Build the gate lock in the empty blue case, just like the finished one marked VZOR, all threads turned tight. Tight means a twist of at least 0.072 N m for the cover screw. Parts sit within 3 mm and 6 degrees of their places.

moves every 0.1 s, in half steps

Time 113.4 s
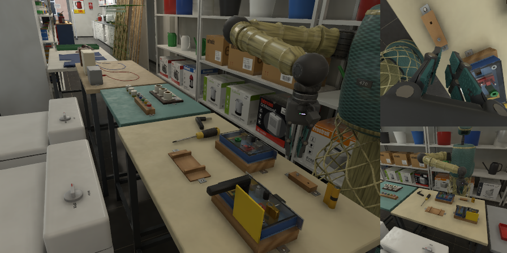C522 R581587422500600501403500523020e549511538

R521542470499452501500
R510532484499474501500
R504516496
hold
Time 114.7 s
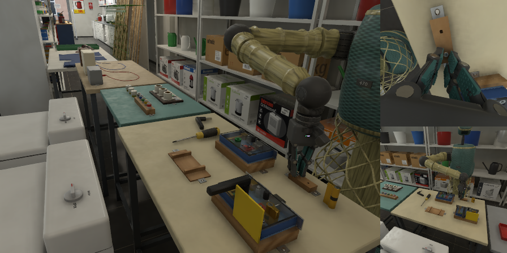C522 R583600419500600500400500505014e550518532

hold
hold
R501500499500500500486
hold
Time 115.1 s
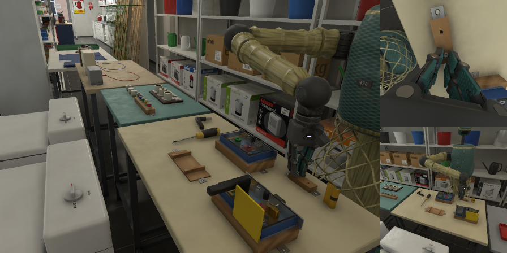C522 R583600419500600500400500504010e550518532

hold
hold
hold
hold
R499486501500496500500
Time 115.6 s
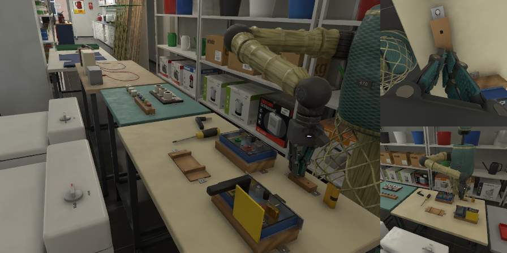C522 R583600419500600500400500504008e550518532

R496470501500488500500
R484464504500462500500e499488510
R473466507500438500500e497490517
R466472508500422500500e497492517
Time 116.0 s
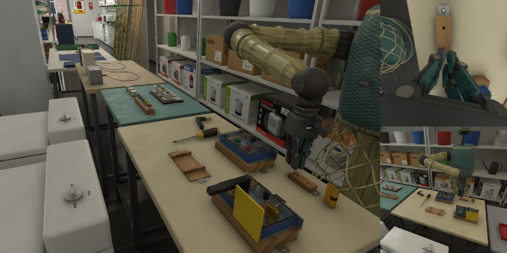C522 R580593420500600500402500478008e549516535

R465474507501416501500e497492517
R466474508501414501500e497494517
R466476508501414501500
R463478508500414500500
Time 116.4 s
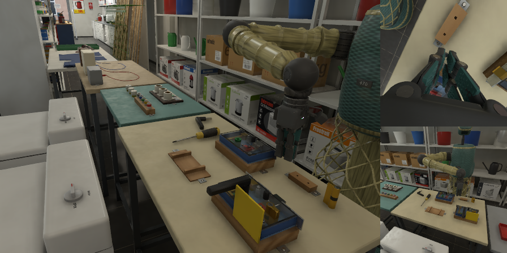C522 R573588421500600500429500430008e549514538

R465480507500414500500
R466484508500414503500e497500517
R465486507500414503500e497504514
R465490507501414501500e497504517
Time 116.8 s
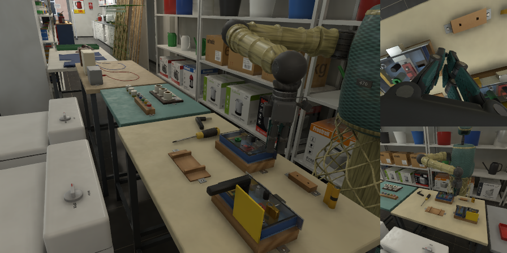C522 R564584423500600500493500400008e548514542

R465494507501414501500e499504510
R466498508501412501500e497506517
R465498510500412503500e497508514
R466498508499414501500
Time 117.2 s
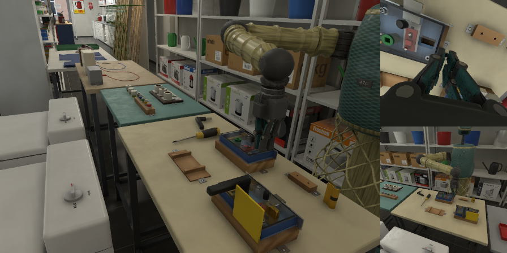C522 R557583425499600500554500416008e547515545

R466500508500416500500
R467502507501424501500
R473508504500434503500
R483512503500454503500
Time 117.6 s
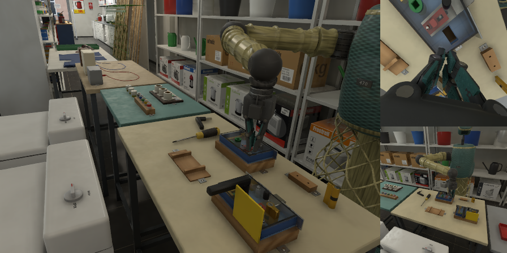C522 R550584427499600499591500458008e547516547

R492514503500476500500
R496512501500490500500
hold
R501500499
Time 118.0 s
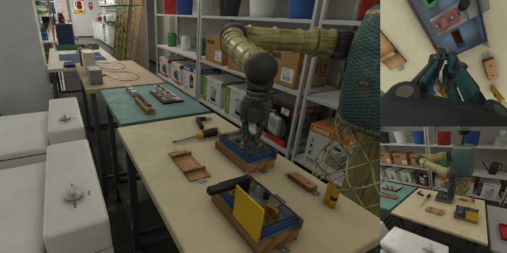C522 R548586427499600499595500469008e547517547

hold
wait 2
R500500500
R499502501
R499504501
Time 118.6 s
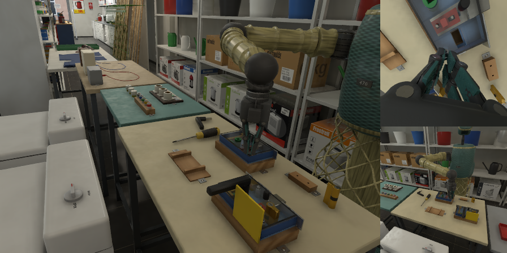C522 R548587427499600499595500469008e547517547

R499504501
R501504501
R501504501
R501504499
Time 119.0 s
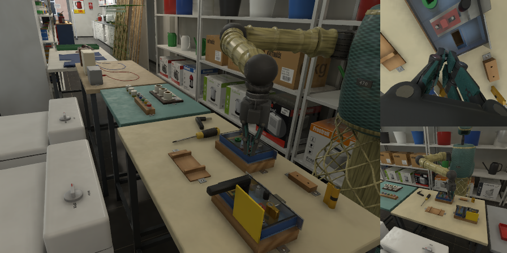C522 R548588427499600499595500469008e547518548

hold
R501502499
R500502500
R500504500
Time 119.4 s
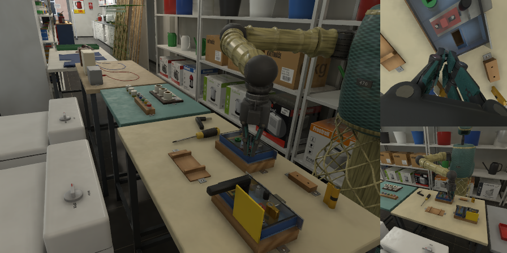C522 R548588427499600499595500469008e547518547

hold
R501504499
hold
R500504500
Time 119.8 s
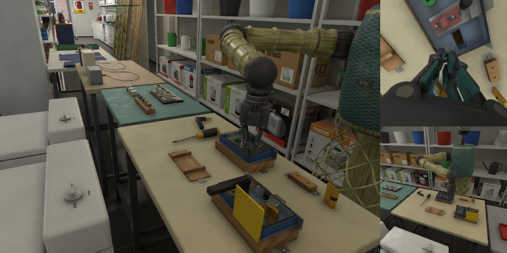C522 R548589427499600499595500469008e547519547

hold
R500502500
R500504500
hold
R500500500
hold
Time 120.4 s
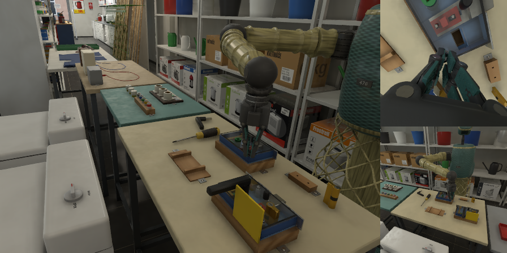C522 R548589427499600499595500469008e547519547

hold
hold
hold
hold
hold
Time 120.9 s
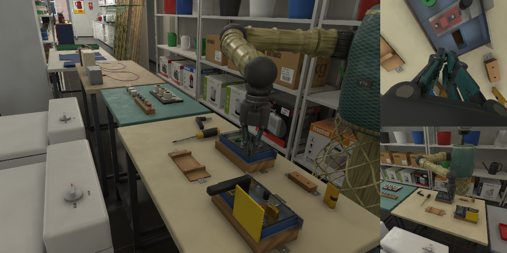C522 R548589427499600499595500469008e547519547

hold
R499500501500504500500
R496500501500528500500
R494500503500556500500
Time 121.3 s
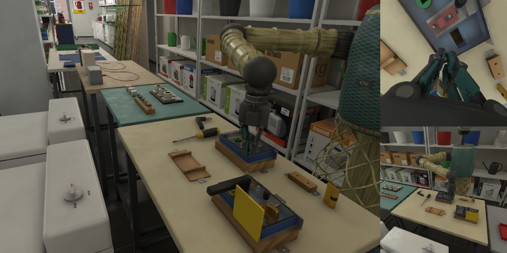C522 R548589427499600499590500456008e547518547

R492500506500580500500
R491500508500594500500e500494506
R493500510500600500500e500496506
R494500511500602500500e499500507
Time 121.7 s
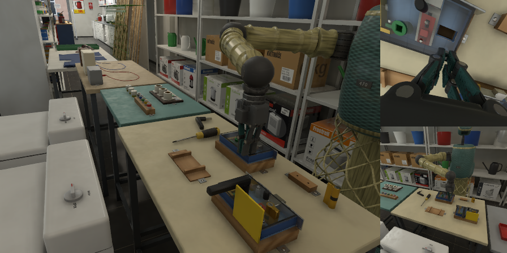C522 R546589429499600500540500408008e547517548

R496500513500602500500
R499500513500602500500
R501500513500602500500
R504498513500602500500
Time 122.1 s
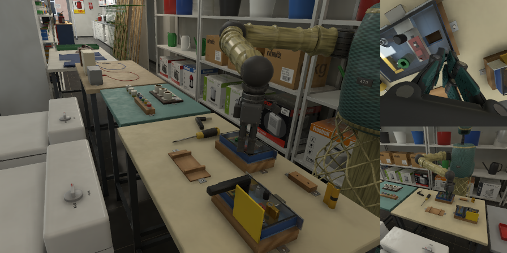C522 R546589432498600501466500406008e547516550

R506498511501604499500e500498506
R507498510501602499500
R508498509500602500500
R511498506500602500500
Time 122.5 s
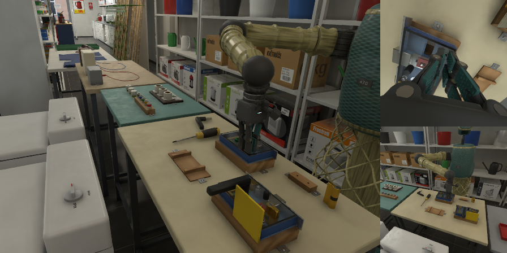C522 R548589434499600502410500455008e547514551

R513498504500604500500e500498503
R513498501500604500500
R513498499500602500500
R511498497500602500500
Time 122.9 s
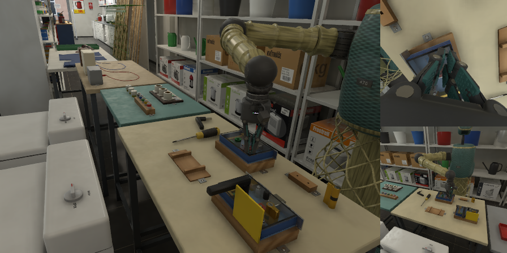C522 R551589434500600502405500530008e547513551

R511498494500602500500
R510498493500602500500e501494493
R509498492500604500500e501496493
R506498489499604499500e501494493
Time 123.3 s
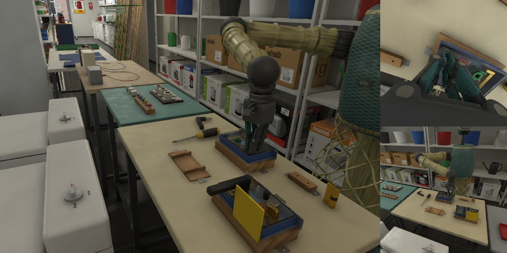C522 R553589432502600502452499588008e547512550

R504498487500602500500e501492493
R501498487499602501500e501494490
R499498487499602501500
R497498489500602500500
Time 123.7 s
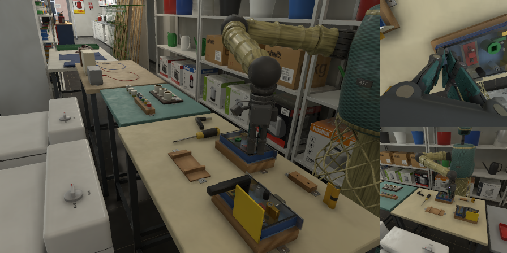C522 R553589429502600500525499597008e548510548

R494498489500604500500
R493498490499604501500
R492496491499594501500e501494496
R492496494500578500510e501494496
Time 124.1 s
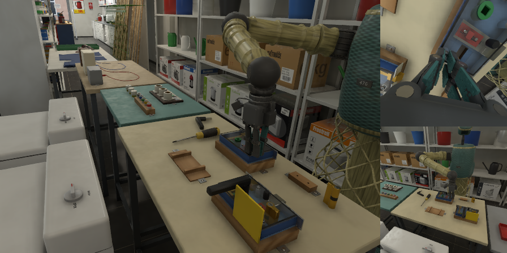C522 R552589427502600499583499556008e548507546

R494496497500552500505e501492496
R499498499501524501500
R501500499
hold
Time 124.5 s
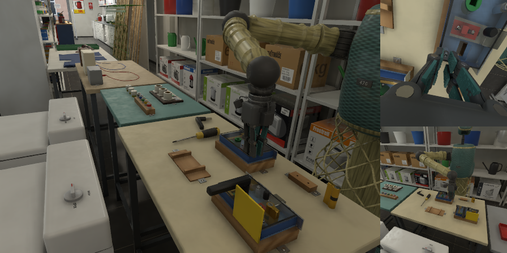C522 R551589427501600500591499541013e548506545

hold
hold
hold
R504500501497470500500
R507500504497440500500
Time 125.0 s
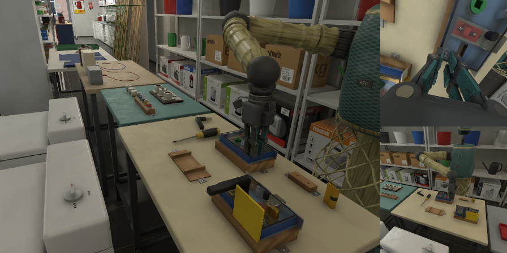C522 R551589427501600499584500554013e548506546

R508498509500418500500
R508498509501404501500e497516506
R507500510500398500500
R504502513500396500500
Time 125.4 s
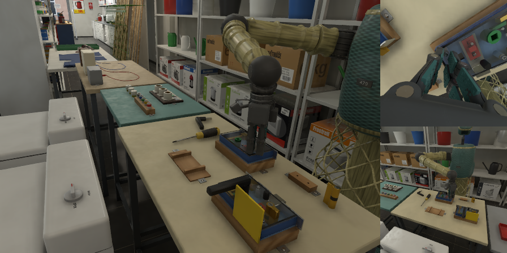C522 R553589429502600500538500593013e548509548

R501498513500396500500
R501500513500396500500e497514508
R499500510501396501500e497516508
R494502511501396501500
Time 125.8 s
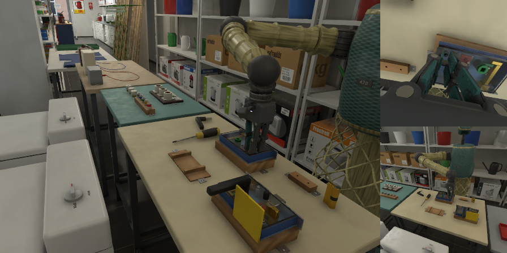C522 R553589432502600501453500588013e547511550

R493500510500396500500
R491498508501396499500
R490498507500398500500e499512504
R489500506500398500500e499514504
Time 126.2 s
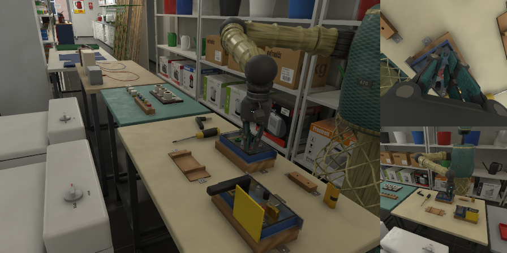C522 R551589434501600502405500531013e547513551

R489502503500400500500e500506503
R489500500500400500500e500502497
R490498496501400501500e500504497
R489498494501400501500e500506494
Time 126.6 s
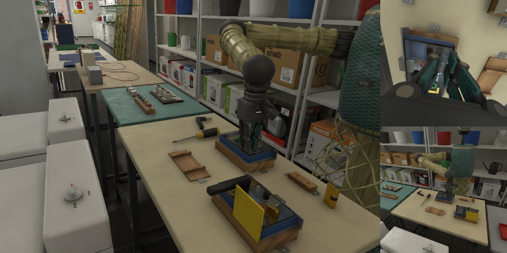C522 R548589434499600503409501458013e547514551

R490500493500398500500e500508494
R492500491500396500500e500506497
R493500490500396500500e500506494
R494500489500396500500e500506492
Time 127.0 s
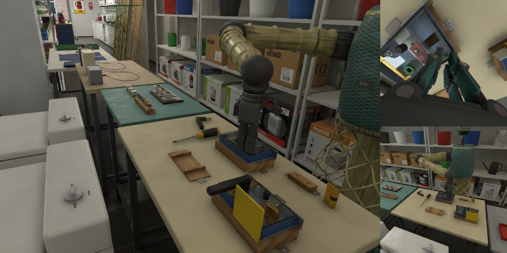C522 R546589432499600502464501407013e547515550

R497500486500396500500e500506492
R500500486500396500500e500508492
R501500487500396500500e500508494
R506500489500396500500e500508494
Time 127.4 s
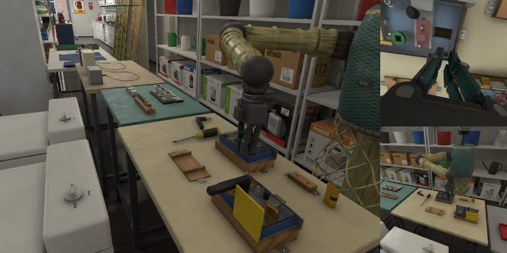C522 R546589429499600500539501408013e547517549

R507498490500396500500e500508494
R510500490499396501500
R511502492499404501500
R510500493501418501500
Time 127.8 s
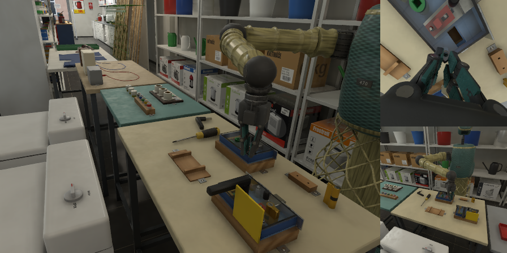C522 R548589427499600499591500458013e547518548

R507500496501440501500
R504502499500470500500
R501504501
hold
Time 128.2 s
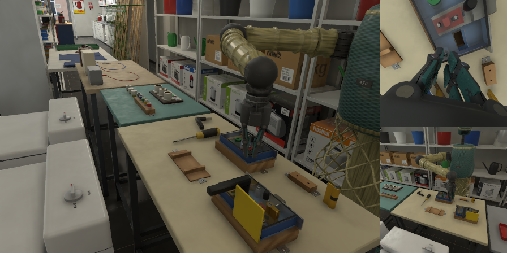C522 R549589427499600499597500477013e547518547

R500502500
hold
hold
R500502500
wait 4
R500500500
R500498500
hold
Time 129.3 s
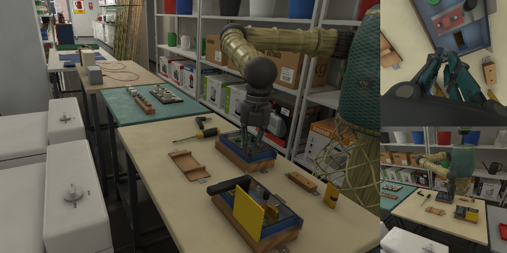C522 R549589427500600499597500476013e547518547

R500498500500504500487
R497498500500528500500e500504497
R493498501500556500500
R492498506500580500500
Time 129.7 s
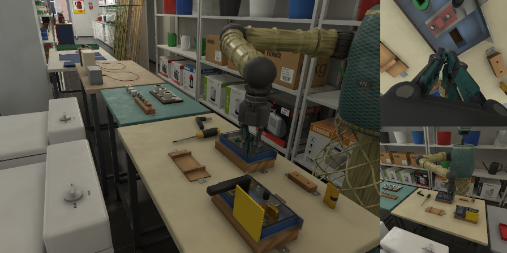C522 R548589427499600499587500450008e547519547

R490498507500596500500
R491498508500604500500e500494506
R493498510500604500500e500498506
R496498513500604500500e499500507
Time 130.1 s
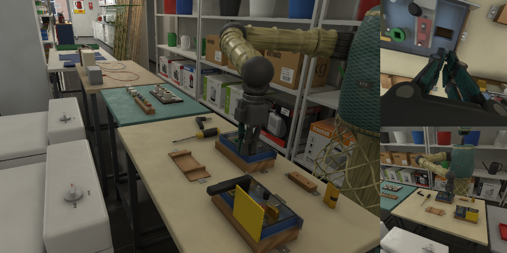C522 R546589429499600500528500404008e547517549

R499498513501604501500
R500498514500604500500
R501498513500604500500
R504498513501604499500e500498506
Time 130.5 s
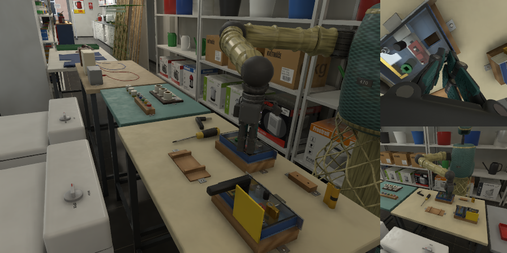C522 R546589432498600501453501412008e547516550

R507498510500604500500
R508498509500604500500
R510498507500602500500
R511498506500600500500
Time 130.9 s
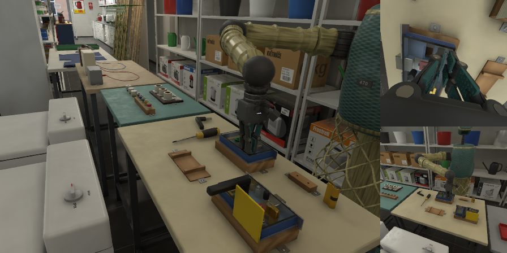C522 R548589434499600502405500469008e547514551

R511498503500600500500e500500500
R513498501500600500500
R513498499499600499500
R513498496499602499500
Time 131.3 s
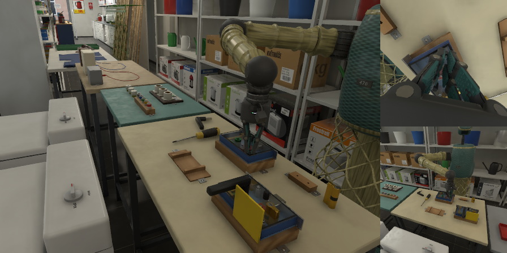C522 R551589434501600502409500541008e547514551

R511498494500604500500
R510498490500604500500e501494493
R507498490500604500500e501496493
R506498489499604499500e501494493
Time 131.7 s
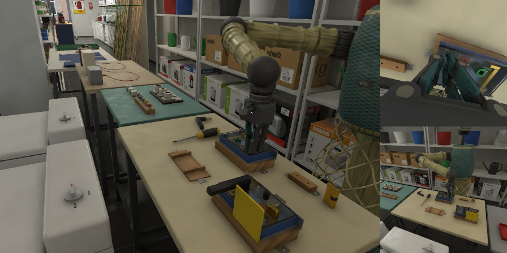C522 R553589432502600502455499589008e547512550

R503498489499604499500e501492493
R501498487500604500500e501492490
R499498487500604500500e501492490
R496498487499604501500e503486492
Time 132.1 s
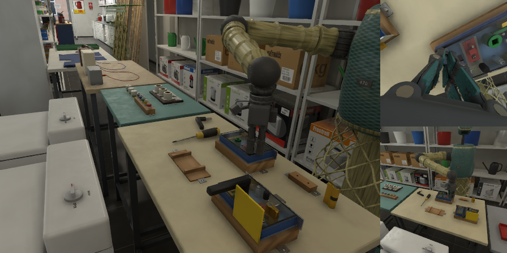C522 R553589429502600500539499592008e548510548

R494498489499604501500e503486492
R493498490500596500500e503486492
R493496493500584500500e501492496
R496496496499548501510e501492499
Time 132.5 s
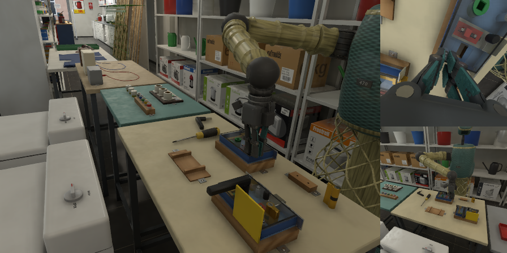C522 R551589427502600499587499549008e548508546

R501496501499490501505
R507498504501440501500
R508500509501412501500e497514506
R507500510500400500500e496520510
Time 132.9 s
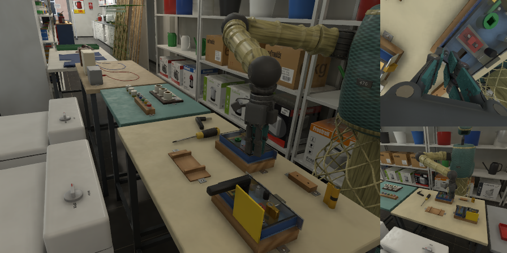C522 R552589428502600500557499582013e548508547

R506500511500396500500
R506500511500396500500
R503500511500396500500
R499500513500396500500e499510510
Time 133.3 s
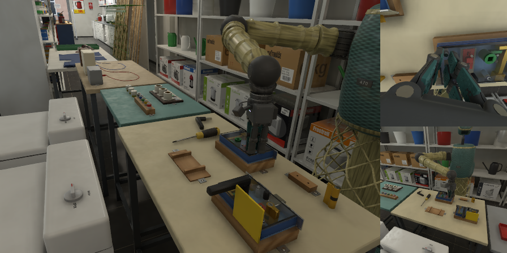C522 R553589431502600500483500598013e547510549

R496500513500396500500e499512507
R494500511500396500500e497516508
R493498510501396501500e499508507
R491500508501396501500e499508504
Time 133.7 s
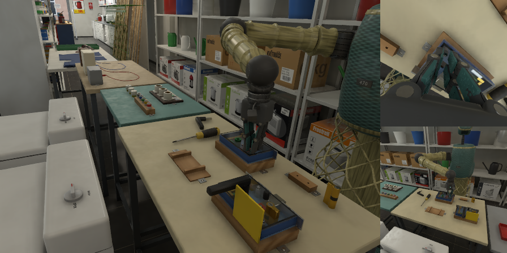C522 R552589433501600502419500558013e547513551

R490500504500398500500
R489498503500400500500
R489502503500400500500
R487500499500400500500e500506500
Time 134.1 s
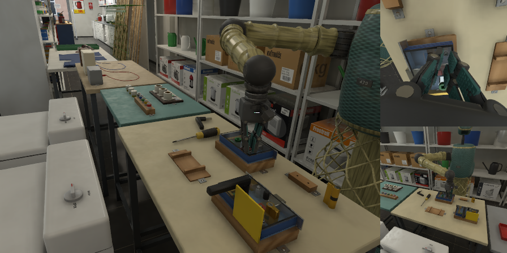C522 R549589434500600502401501487013e547514552

R487500496501400501500e500510497
R490500493501398501500e500508494
R492498491500398500500e500504494
R493500490500396500500e500506494
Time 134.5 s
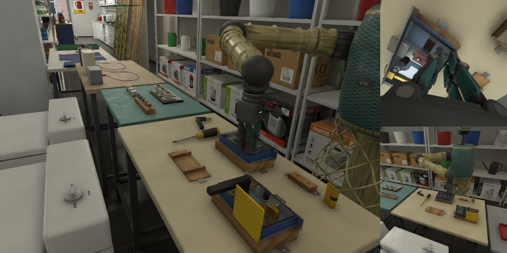C522 R547589433499600502437501423013e547515551

R493500490500396500500e500506494
R494500489500396500500e500506492
R499498487500396500500e500508492
R501500487501396501500e500510492
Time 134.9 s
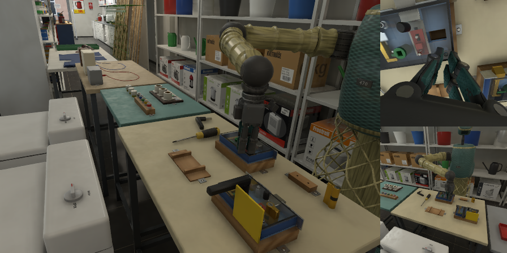C522 R546589430499600501509501400013e547517549

R504500487501396501500
R506500489500396500500
R509500489500396500500
R510500490500398500500e500512494
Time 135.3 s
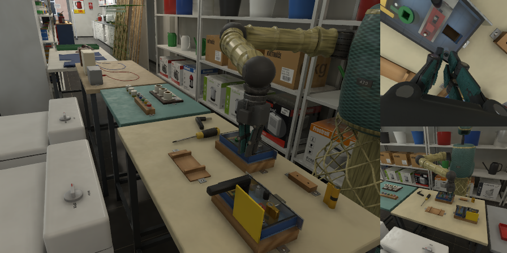C522 R547589428499600499576501435013e547517548

R510502493500408500500
R510502496500424500500
R506498497500452500500
hold
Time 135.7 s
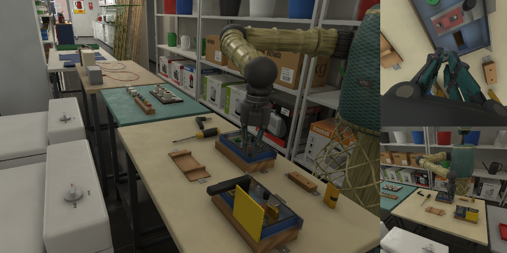C522 R549589427500600499597500477013e547519547

hold
R496500501500530500487
R494500503500560500500
R492498506500582500500
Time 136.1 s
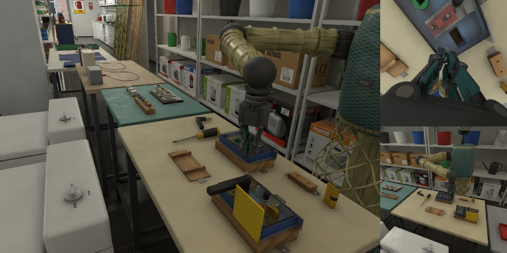C522 R548589427499600499587500450008e547518547

R491498508500596500500e500496506
R493498510500602500500e500498508
R494498511500604500500e500496506
R496498513500604500500e499496507
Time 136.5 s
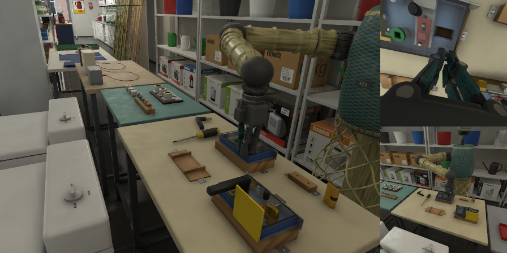C522 R546589429499600500528500404008e547518549

R499498513501604501500e500492506
R501498513500604500500e500490506
R504498513500604500500e500494508
R506498511500602500500e500492506
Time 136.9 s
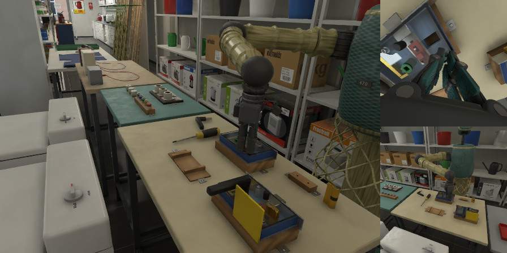C522 R546589432498600501453500412008e547516550

R507498510501602499500e500494506
R508498509501600499500e500494506
R510498507500600500500e500494503
R511498506500600500500e500496503
